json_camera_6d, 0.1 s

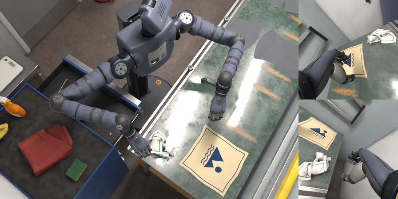R -29 245 1350, 7 44 90, 69 63 -36, 46, tips 15 16 124, 21 77 125, 4 78 125, -12 78 122, -28 80 109. L 342 73 1445, 0 46 89, 25 -86 45, 47, tips 15 -16 124, 21 -78 125, 4 -78 125, -13 -78 121, -27 -81 110. Base. Camera 1581, -2 -38 -92
{"right": {"position": [-0.029, 0.245, 1.350], "rotation": [0.718, -0.648, 0.254, 0.692, 0.625, -0.361], "gripper": 0.046, "thumb": [0.015, 0.016, 0.124], "index": [0.021, 0.077, 0.125], "middle": [0.004, 0.078, 0.125], "ring": [-0.012, 0.078, 0.122], "little": [-0.028, 0.080, 0.109]}, "left": {"position": [0.342, 0.073, 1.445], "rotation": [-0.969, -0.220, 0.112, 0.247, -0.859, 0.449], "gripper": 0.047, "thumb": [0.015, -0.016, 0.124], "index": [0.021, -0.078, 0.125], "middle": [0.004, -0.078, 0.125], "ring": [-0.013, -0.078, 0.121], "little": [-0.027, -0.081, 0.110]}, "base": [0.000, 0.000, 0.000]}

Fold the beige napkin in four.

{"right": {"position": [-0.016, 0.249, 1.349], "rotation": [0.715, -0.651, 0.256, 0.695, 0.622, -0.360], "gripper": 0.047, "thumb": [0.015, 0.016, 0.124], "index": [0.021, 0.077, 0.125], "middle": [0.004, 0.078, 0.125], "ring": [-0.012, 0.078, 0.122], "little": [-0.028, 0.080, 0.109]}, "left": {"position": [0.345, 0.077, 1.443], "rotation": [-0.976, -0.192, 0.101, 0.217, -0.865, 0.452], "gripper": 0.047, "thumb": [0.015, -0.016, 0.124], "index": [0.021, -0.077, 0.125], "middle": [0.004, -0.078, 0.125], "ring": [-0.012, -0.078, 0.121], "little": [-0.027, -0.081, 0.110]}, "base": [0.000, 0.000, 0.000]}
